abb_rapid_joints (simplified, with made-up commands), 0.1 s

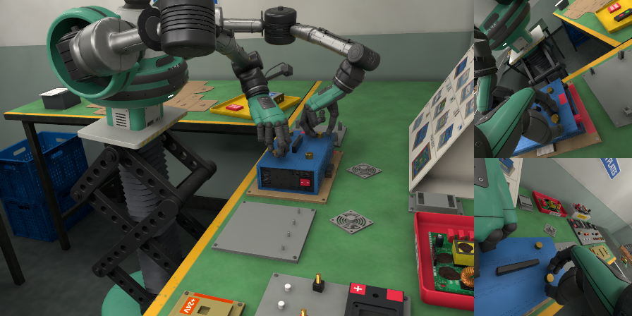R joints 112 16 -115 117 72 -97 147, 404 -43 89, 0 -1 -100, 70 -72 1, 25, tips 12 26 124, 24 66 125, 6 66 124, -10 42 57, -22 41 51. L joints 94 20 -99 62 120 -103 -127, 486 98 87, 1 1 -100, 99 16 1, 25, tips 17 -26 125, 24 -67 126, 6 -65 125, -10 -42 57, -22 -41 51. Torso joints 240. Base. Camera 680 -938 492, -36 84 -41, 93 36 -8
T_ROB_R: MoveAbsJ [111.5,16.5,-114.6,117.5,71.8,-96.9,146.7], v10, fine, tool0;
T_ROB_R: g_MoveTo 25.4;
T_ROB_R: Set_thumb [11.7,25.7,123.7];
T_ROB_R: Set_index [23.9,66.2,125.0];
T_ROB_R: Set_middle [5.8,66.0,124.4];
T_ROB_R: Set_ring [-10.4,41.8,57.1];
T_ROB_R: Set_little [-22.2,41.2,51.4];
T_ROB_L: MoveAbsJ [94.4,19.9,-98.8,62.3,120.2,-103.4,-127.4], v10, fine, tool0;
T_ROB_L: g_MoveTo 24.9;
T_ROB_L: Set_thumb [17.4,-26.4,124.8];
T_ROB_L: Set_index [24.2,-67.4,125.5];
T_ROB_L: Set_middle [6.0,-65.2,124.7];
T_ROB_L: Set_ring [-9.7,-42.1,57.2];
T_ROB_L: Set_little [-21.9,-41.1,51.4];
Set_torso [240.2];
Set_base [0.0,0.0,0.0];

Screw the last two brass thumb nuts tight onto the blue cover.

T_ROB_R: MoveAbsJ [115.4,24.4,-119.2,127.4,57.5,-83.4,126.4], v400, fine, tool0;
T_ROB_R: g_MoveTo 27.5;
T_ROB_R: Set_thumb [14.5,24.5,124.4];
T_ROB_R: Set_index [23.9,67.8,125.0];
T_ROB_R: Set_middle [5.8,67.7,125.4];
T_ROB_R: Set_ring [-10.4,40.7,62.4];
T_ROB_R: Set_little [-21.1,39.6,56.7];
T_ROB_L: MoveAbsJ [93.7,29.8,-97.3,71.5,125.3,-88.5,-103.9], v400, fine, tool0;
T_ROB_L: g_MoveTo 31.0;
T_ROB_L: Set_thumb [14.6,-22.4,123.8];
T_ROB_L: Set_index [24.2,-68.7,125.8];
T_ROB_L: Set_middle [6.7,-68.3,125.6];
T_ROB_L: Set_ring [-9.8,-41.2,61.2];
T_ROB_L: Set_little [-21.4,-39.7,55.3];
Set_base [-0.2,-0.2,0.0];
